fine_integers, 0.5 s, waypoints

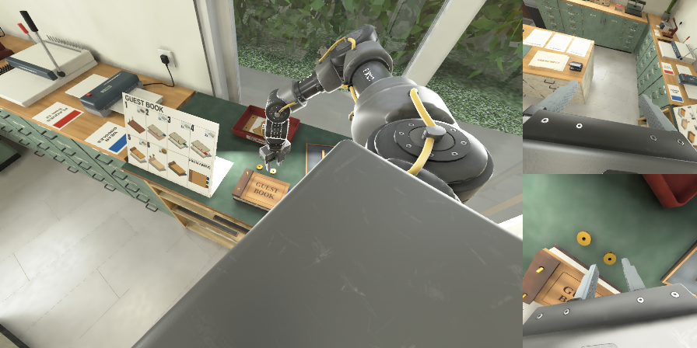R 419 -457 53, 0 0 -100, -24 -97 0, 42. L 398 563 626, 79 26 -56, 31 -95 0, 110. Base. Head -46 56. Camera 99 -51 754, 39 -40 -83, -72 -69 0
41875,-45728,5324,-31151,3724,62,4225,39839,56284,62589,-26166,-4098,-13903,11000,0,0,0,-8062,9767

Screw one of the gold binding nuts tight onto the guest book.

42047,-45743,1398,-31150,3731,57,4225,39844,56306,62576,-26169,-4101,-13911,11000,15,-4,1,-8038,9765
